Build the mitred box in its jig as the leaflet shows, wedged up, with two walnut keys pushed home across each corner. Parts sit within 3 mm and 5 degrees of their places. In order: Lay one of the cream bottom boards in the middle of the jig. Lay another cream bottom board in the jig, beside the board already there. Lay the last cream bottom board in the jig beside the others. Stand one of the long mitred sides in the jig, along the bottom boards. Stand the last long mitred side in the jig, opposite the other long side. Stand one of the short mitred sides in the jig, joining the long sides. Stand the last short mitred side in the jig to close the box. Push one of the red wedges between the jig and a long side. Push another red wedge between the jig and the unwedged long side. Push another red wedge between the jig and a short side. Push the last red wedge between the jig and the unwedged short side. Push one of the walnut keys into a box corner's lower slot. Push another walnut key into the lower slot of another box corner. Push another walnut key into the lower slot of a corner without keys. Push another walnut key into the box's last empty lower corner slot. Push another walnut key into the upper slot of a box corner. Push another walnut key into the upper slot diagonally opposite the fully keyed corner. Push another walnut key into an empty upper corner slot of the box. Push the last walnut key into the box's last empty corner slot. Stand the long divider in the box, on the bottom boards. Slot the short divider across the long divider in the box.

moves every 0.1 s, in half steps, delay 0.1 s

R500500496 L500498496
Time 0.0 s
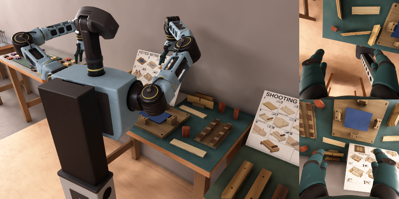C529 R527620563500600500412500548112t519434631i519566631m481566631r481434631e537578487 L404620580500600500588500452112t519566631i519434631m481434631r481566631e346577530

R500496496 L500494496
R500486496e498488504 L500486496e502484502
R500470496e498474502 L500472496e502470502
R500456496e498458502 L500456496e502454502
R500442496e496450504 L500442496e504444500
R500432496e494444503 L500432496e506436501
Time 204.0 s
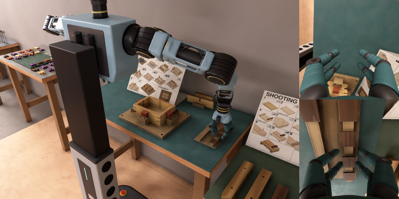C529 R583689492501600500577499436044t519470631i519530631m481523633r481477633e559581442 L428659605500600500542500591045t519530631i519470631m481470631r481530631e361568592

R439456507500560500500
R415454511500582500500
R405458512500592500500
R399468511502596502500
R394478513502596502500
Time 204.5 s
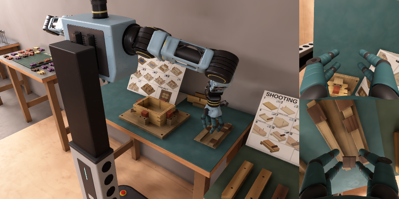C529 R569680494501600500540499408044t519470631i519530631m481523633r481477633e558577436 L428659605500600500542500591045t519530631i519470631m481470631r481530631e361568592

R394486513500596502500
R392492513500596502500
R392492513500596502500
R390492513500598500500
R390492513500598500500e502524518
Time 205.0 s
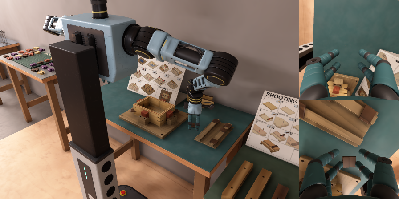C529 R548678497500600500473500404044t519470631i519530631m481523633r481477633e557578434 L428659605500600500542500591045t519530631i519470631m481470631r481530631e361568592

R390492513500596500500
R392492515500596502500
R392494513500596502500
R392494513500598502500
R394494513500594500500
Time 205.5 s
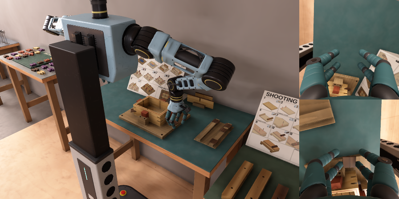C529 R523676500500600500414500449044t519470631i519530631m481523633r481477633e556587440 L428659605500600500542500591045t519530631i519470631m481470631r481530631e361568592

R404504514500584500500
R420516515502570500500
R448532520502546502500
R472542526
R488534521e493524530
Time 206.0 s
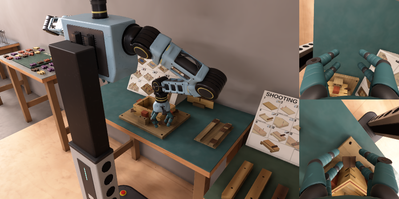C529 R509679503500600500400500490044t519470631i519530631m481523633r481477633e553597445 L428659605500600500542500591045t519530631i519470631m481470631r481530631e361568592

R497518512500502500500
R500506504
hold
hold
hold
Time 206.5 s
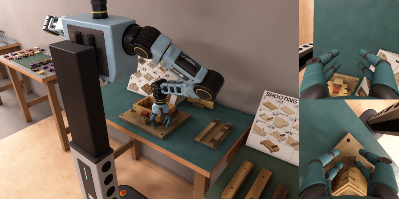C529 R508683506500600500400500492044t519470631i519530631m481523633r481477633e552600449 L428659605500600500542500591045t519530631i519470631m481470631r481530631e361568592

hold
hold
hold
R500500496
hold
hold
R500500498
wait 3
R500500502
R500500504500502500500
R500500504
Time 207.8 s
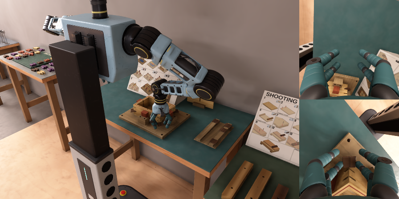C529 R508683506500600500400500492044t519470631i519530631m481523633r481477633e552600449 L428659605500600500542500591045t519530631i519470631m481470631r481530631e361568592

R500498504
R500498504
R498500504
R498500504
R498500504
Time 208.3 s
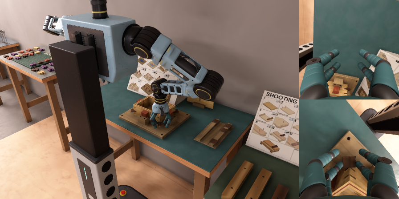C529 R508683507500600500400500493044t519470631i519530631m481523633r481477633e552601450 L428659605500600500542500591045t519530631i519470631m481470631r481530631e361568592

R499500506
R499500508
R499500510
R499498510
R499498510
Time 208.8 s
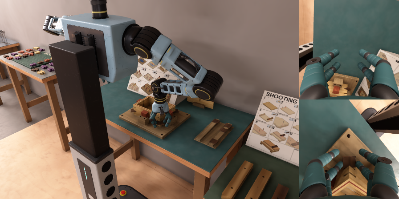C529 R508683509500600500400500493044t519470631i519530631m481523633r481477633e552602452 L428659605500600500542500591045t519530631i519470631m481470631r481530631e361568592

R499500510
R497500508
R497500506
hold
R500500498
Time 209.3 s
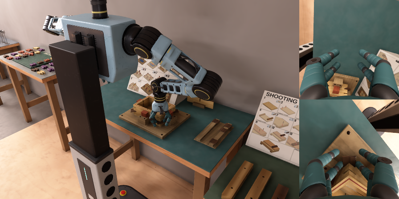C529 R508683511500600499400500493044t519470631i519530631m481523633r481477633e551602453 L428659605500600500542500591045t519530631i519470631m481470631r481530631e361568592

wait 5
Rm500491498
Rm500496499r500505499
Rm500501500r500499500
R500498498t500497500i500503500m500502500r500497500
R501494494m500503500r500496500
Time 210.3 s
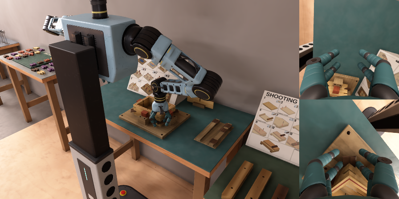C529 R508683511500600500400500493044t519470631i519530631m481524633r481477633e551602453 L428659605500600500542500591045t519530631i519470631m481470631r481530631e361568592

R501484492t500501500i500499500
R499468490t500502500m500506499r500494499
R501426488500504500500m500506498r500494498
R510392481500512500500m500504498r500496498
R547410464500526500500m500501499r500499499
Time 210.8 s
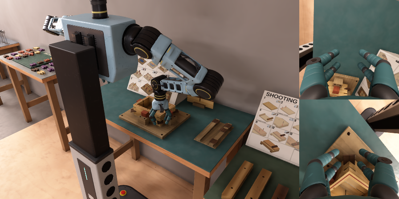C529 R508675509500600500400500494045t519470631i519530631m481530632r481469632e553598450 L428659605500600500542500591045t519530631i519470631m481470631r481530631e361568592

R589452448500538500500
R622496432500544500500r500501500
R641518426500548500500
R649526423500548498500
R653530423500550498500
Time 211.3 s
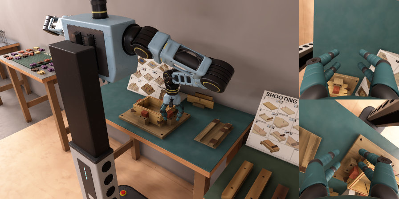C529 R525668500499600500402499518044t519470631i519530631m481531632r481469631e555584435 L428659605500600500542500591045t519530631i519470631m481470631r481530631e361568592

R653530423500550498500
R651530423500550498500
R647530425500548498500
R637536430500544498500
R601550447500532498500
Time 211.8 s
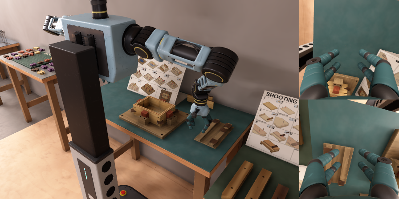C529 R557675484499600500414500551044t519470631i519530631m481531632r481470631e553571426 L428659605500600500542500591045t519530631i519470631m481470631r481530631e361568592

R563560465500520498500
R527550484
hold
R500510498
hold
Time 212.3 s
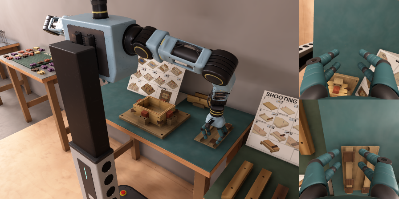C529 R571684477499600500423500564044t519470631i519530631m481531632r481470631e553574427 L428659605500600500542500591045t519530631i519470631m481470631r481530631e361568592

hold
hold
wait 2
R496498500
hold
hold
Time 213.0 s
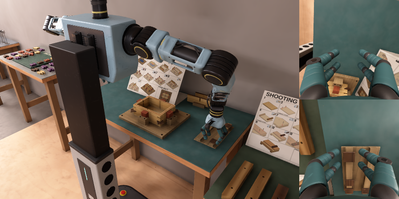C529 R571685477500600500423500563044t519470631i519530631m481531632r481470631e553574427 L428659605500600500542500591045t519530631i519470631m481470631r481530631e361568592

hold
R498512498500502500500
R498524498
R498530498
R498528500
R498518498
